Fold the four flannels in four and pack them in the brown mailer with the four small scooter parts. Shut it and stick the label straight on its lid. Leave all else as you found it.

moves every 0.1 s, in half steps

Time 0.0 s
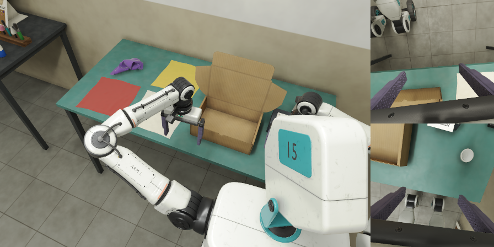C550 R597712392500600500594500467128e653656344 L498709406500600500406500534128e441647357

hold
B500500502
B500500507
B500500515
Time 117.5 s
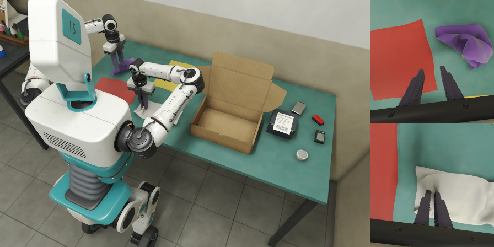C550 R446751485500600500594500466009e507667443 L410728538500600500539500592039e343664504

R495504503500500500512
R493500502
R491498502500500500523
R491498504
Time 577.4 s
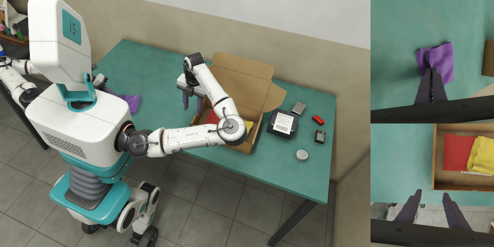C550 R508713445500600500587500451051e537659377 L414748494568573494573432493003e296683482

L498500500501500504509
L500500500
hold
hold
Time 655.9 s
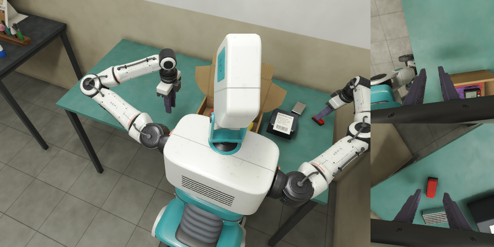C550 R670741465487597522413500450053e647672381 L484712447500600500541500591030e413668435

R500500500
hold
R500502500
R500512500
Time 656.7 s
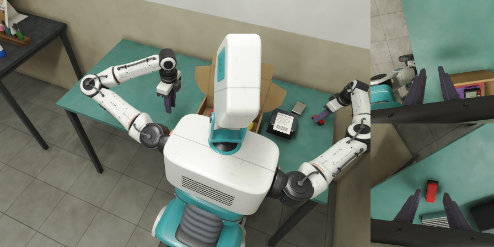C550 R670747465487597522413500450053e648675381 L484712447500600500541500591030e413668435

R500526500
R500518500
hold
hold
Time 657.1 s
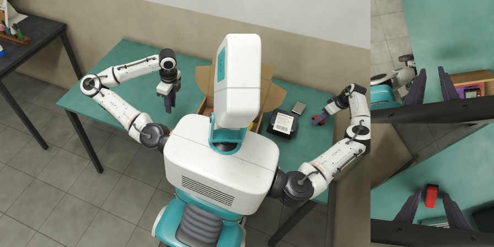C550 R670751465488597522413500450053e648677382 L484712447500600500541500591030e413668435

R500498500500500500496
hold
hold
hold
R500500500500500500496
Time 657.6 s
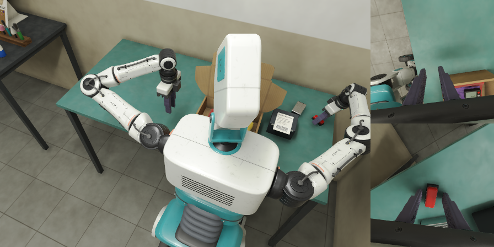C550 R670751465487597522413500450049e648677382 L484712447500600500541500591030e413668435

hold
R500500500500500500496
hold
R500500500500500500496
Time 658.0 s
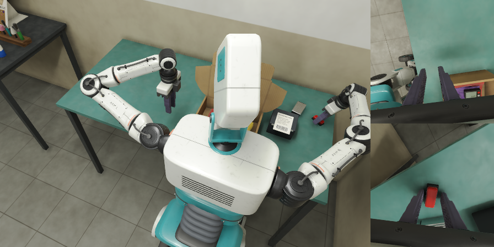C550 R670751465487597522413500450041e648677382 L484712447500600500541500591030e413668435

hold
R500500500500500500496
hold
R500500500500500500496
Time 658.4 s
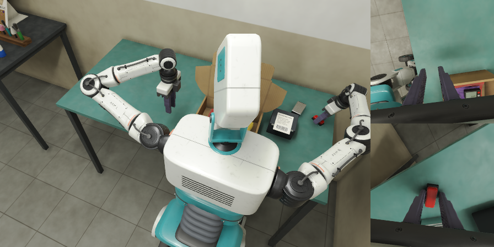C550 R670751465487597522413500450033e648677382 L484712447500600500541500591030e413668435

hold
R500500500500500500496
hold
R500500500500500500496
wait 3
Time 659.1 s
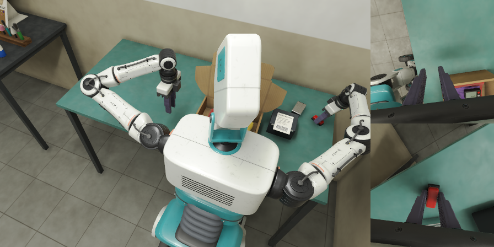C550 R670751464487597522413500450027e648677382 L484712447500600500541500591030e413668435

R499468498
R498438493
R496428489
R495436486
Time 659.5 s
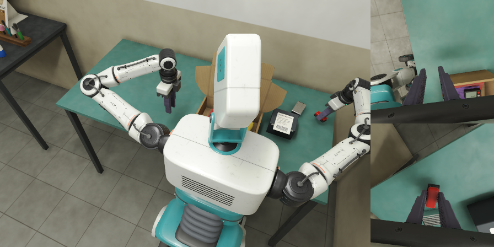C550 R670741463488597522413501450027e649671379 L484712447500600500541500591030e413668435

R494444482
R489452477500498502500e508470473
R482460471500490502500e508470465
R472464462500482500500
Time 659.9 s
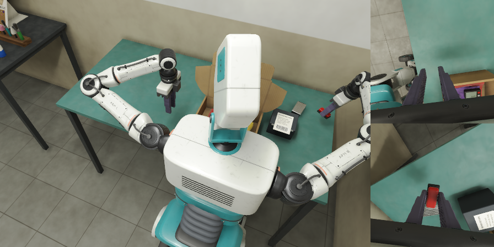C550 R667730458487597522415500448027e651665373 L484712447500600500541500591030e413668435

R457468449500480500500
R445470439500480502500
R433472437500478502500
R427476435498478501500
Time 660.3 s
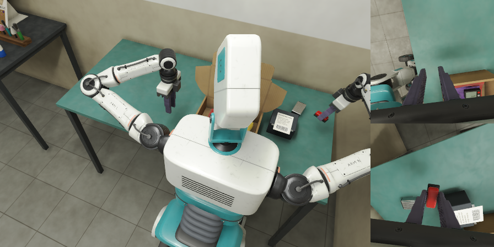C550 R656723446484597520424501435027e655661358 L484711447500600500541500591030e413668435

R426484439498478501500
R427490445500480502500
R426496456500480502500
R425498462498482501500e501496478
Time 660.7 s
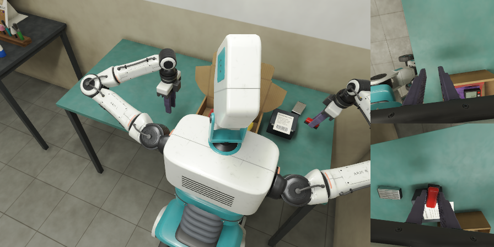C550 R640721434481597518435501424027e657661348 L484711447500600500541500591030e413668435

R422500465498484501500e500492484
R417500468500484502500e500496490
R414500473500484502500e498492500
R414500480500484502500
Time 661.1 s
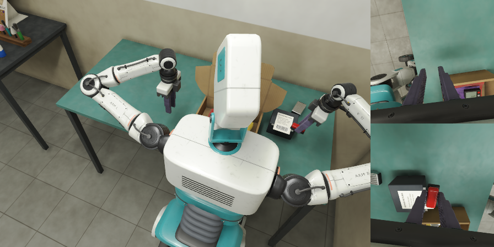C550 R622721427479597515445500417027e657659345 L484711447500600500541500591030e413668435

R416500490500484502500
R420500499500484500500
R422502510500488500500
R420502518e480474551
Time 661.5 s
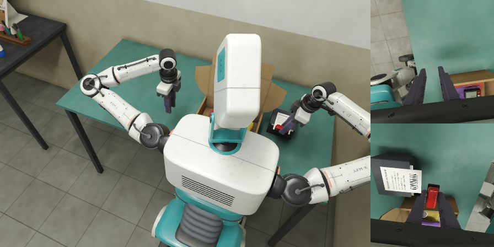C550 R604721427478597512454500411027e655656352 L484712447500600500541500591030e413668435

R414502523500496502500e474472558
R412502524e468474564
R412506526500496502500e466478566
R415508527502496500500
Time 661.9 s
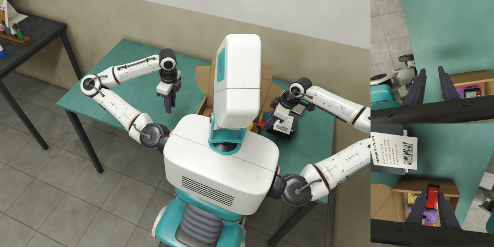C550 R585722432477597511456499410027e648650367 L484712447500600500541500591030e413668435

R422508525502496500500
R431508521
R449512517500496502500
R464516512
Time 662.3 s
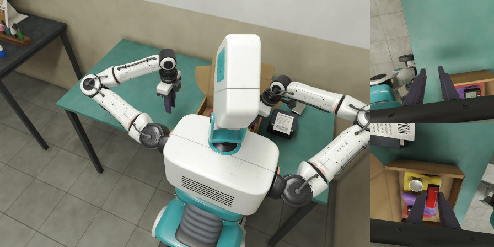C550 R570724436477597510459500409027e640648379 L484712447500600500541500591030e413668435

R478528507502498500500
R486544505
R493562502e496516518
R498570501e498520518
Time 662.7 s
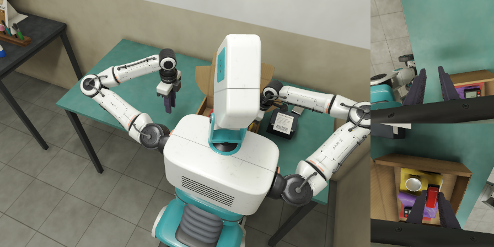C550 R567733438477597510460500408027e638651383 L484712447500600500541500591030e413668435

R500546500e499516512
R500516500
hold
hold
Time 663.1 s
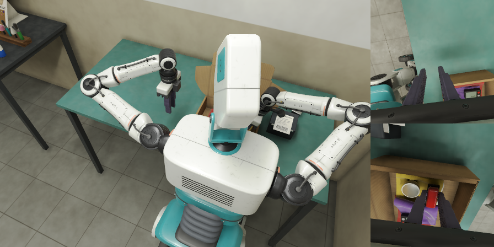C550 R566739438477597511460500408027e638653385 L484712447500600500541500591030e413668435

R500508500
R500516500
R500520500
R500520500
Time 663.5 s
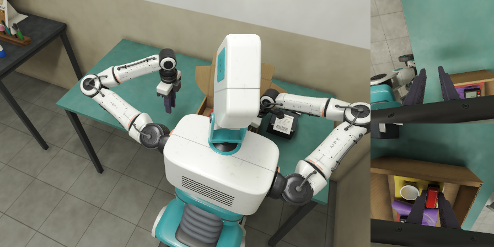C550 R566743438477597511460500408027e638654386 L484712447500600500541500591030e413668435

R500520498
R500518498500500500510
R500510500
hold
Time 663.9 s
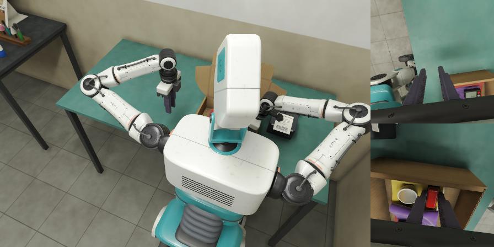C550 R566746438477597511460500408027e638656387 L484712447500600500541500591030e413668435

hold
R500500500
hold
hold
hold
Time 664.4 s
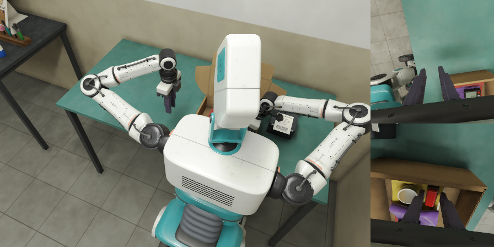C550 R566746438477597511460500408037e638656387 L484712447500600500541500591030e413668435

R500468500
R500436498
R500426498
R500434498e498470481
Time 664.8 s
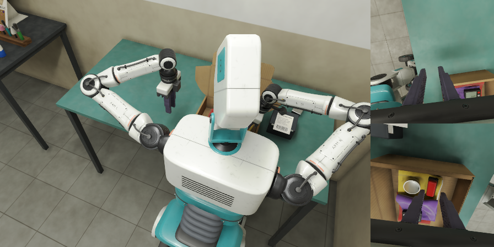C550 R566733437477597511460500408037e639652384 L484712447500600500541500591030e413668435

R502446499e500476484
R507458498498498500500e501484486
R518470494499490496500
R532480487498480491504
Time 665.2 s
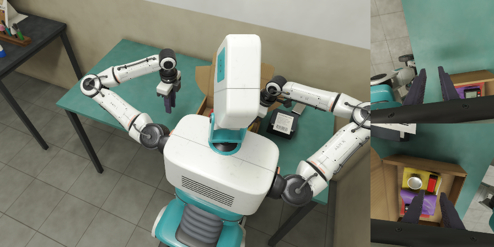C550 R569725436478597509465501406037e639648380 L484712447500600500541500591030e413668435

R552484480496474489500
R570486475496474489506
R583488470496476489500
R590490468497476487500e532506452
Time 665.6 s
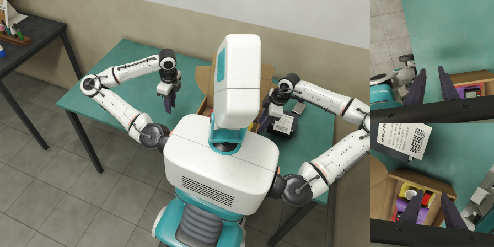C550 R585722430485599503483501401043e644649373 L484712447500600500541500591030e413668435

R590492468497474487500e528506451
R589496470497474487505e525508455
R590498476499474487500e523512456
R592498483501472486504e520512458
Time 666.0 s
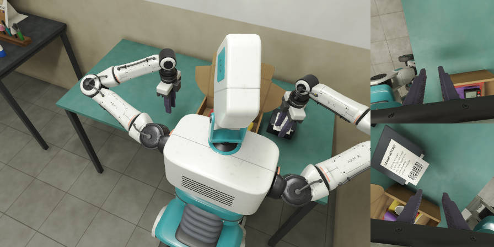C550 R605721425494600501503501400052e650651363 L484712447500600500541500591030e413668435

R601498491501470486500
R607498501502470484504
R604500511502470484500
R594498518504470484504
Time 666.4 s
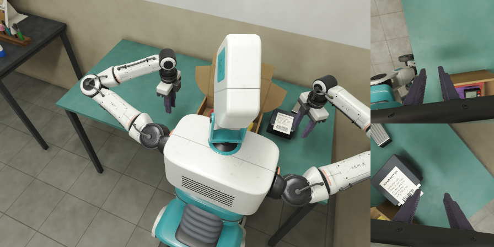C550 R627720425504600502526501403060e654655355 L484712447500600500541500591030e413668435

R578498527503470486500
R559500537501472486500e495494513
R540502549503472486500
R526502562507474487504
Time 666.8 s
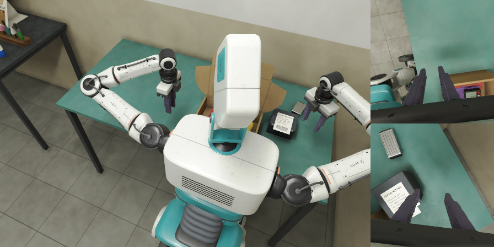C550 R639720434512599507546500411064e654656357 L484712447500600500541500591030e413668435

R526506572509476490500
R528510579509476490500
R528514583508476492500
R527516585508476492504
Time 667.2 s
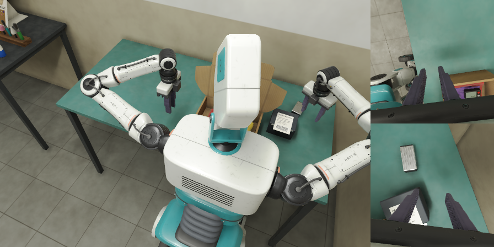C550 R645723452517598514562501421068e651657367 L484712447500600500541500591030e413668435

R527518585509476490500
R524520582509474490500e481510545
R522520573509474490500e482510539
R518522564508478492500
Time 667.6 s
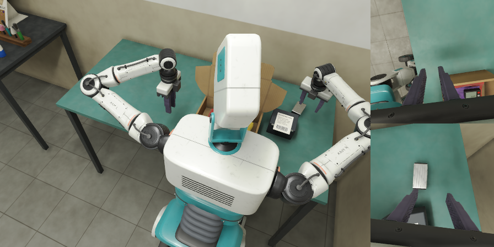C550 R650727468520595523576500435068e647660377 L484712447500600500541500591030e413668435

R512526554505486495500
R507528549505494497503
R500534543
R497538538502498499500
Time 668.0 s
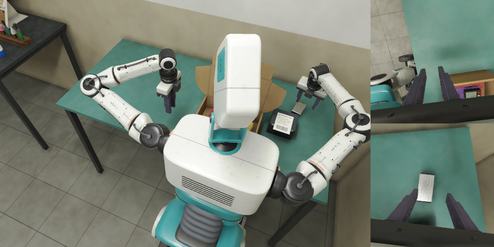C550 R651734478520594526579500438071e643665385 L484712447500600500541500591030e413668435

R494542535502496499500
R493542529
R496528518
hold
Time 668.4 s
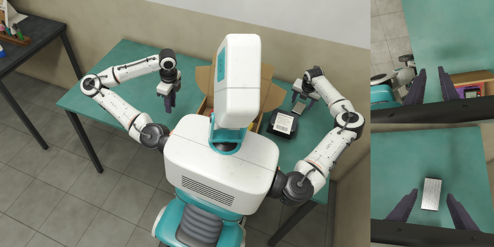C550 R650741484520594527580500439071e639670391 L484712447500600500541500591030e413668435

hold
R500498500
R500502500
R500512500
R500524500
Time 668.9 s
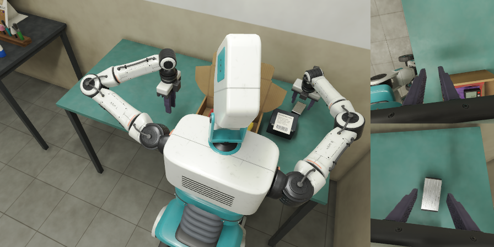C550 R650742484521594527580500439071e639670391 L484712447500600500541500591030e413668435

R500530500
R500530500
R500528500
R500526500
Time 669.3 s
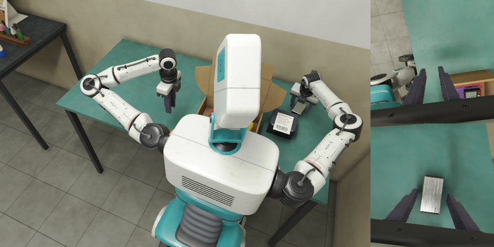C550 R650748484521594527580500439071e640673391 L484712447500600500541500591030e413668435

R500516500
R500504500
hold
R500500500500500500494
hold
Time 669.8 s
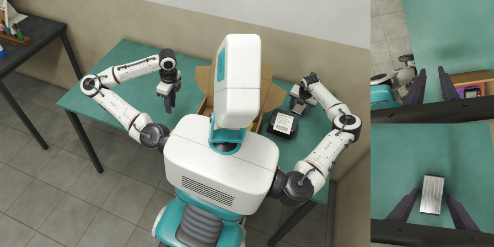C550 R650751484521594527580500439071e640674391 L484712447500600500541500591030e413668435

hold
hold
R500500500500500500494
hold
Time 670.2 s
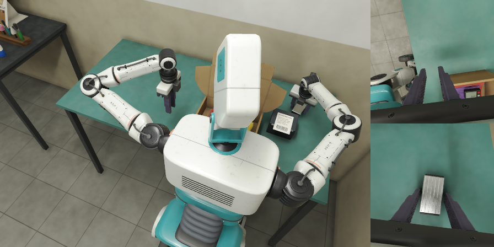C550 R650751484521594527580500439059e640674391 L484712447500600500541500591030e413668435

R500500500500500500494
hold
R500500500500500500494
hold
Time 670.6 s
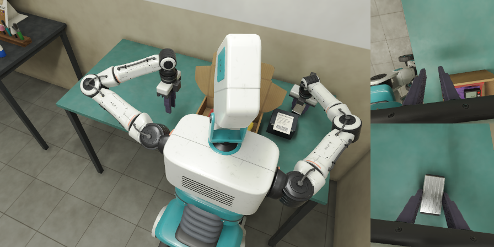C550 R650751484521594527580500439048e640674391 L484712447500600500541500591030e413668435

R500500500500500500494
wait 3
R503470497
R505442495
R506430493
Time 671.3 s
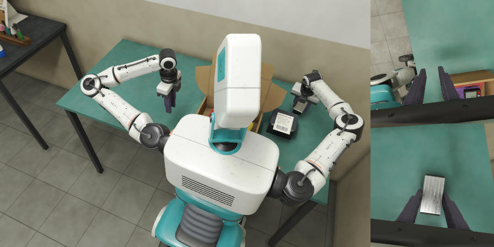C550 R651745483520594527580500439048e640671390 L484712447500600500541500591030e413668435

R505438489
R504446484
R505452481
R504458474500498500500
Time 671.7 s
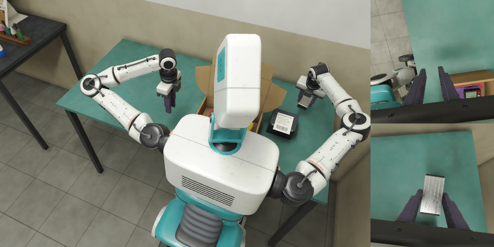C550 R652733480521594527580500439048e642666387 L484712447500600500541500591030e413668435

R500460465500496500500e519472463
R498462450500494500500e527472449
R494464437500494500500e531476438
R492470428500496500500
